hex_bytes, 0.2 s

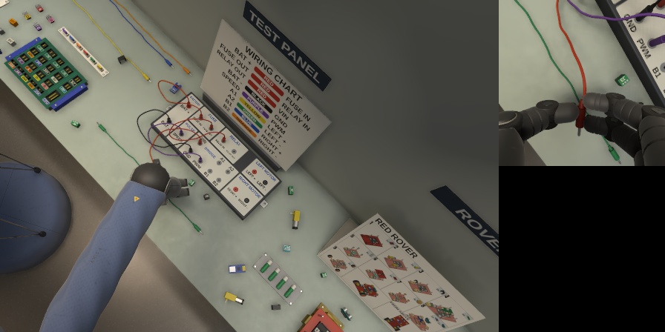R -92 1191 273, 4 99 16, 98 -7 16, 4, tips 0 -15 159, 15 10 160, -15 13 160. Base. Camera 1277, 14 94 30, 99 -15 0

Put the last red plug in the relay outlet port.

994A5C72C736A108DCFF6800800800800800800800800800800800800
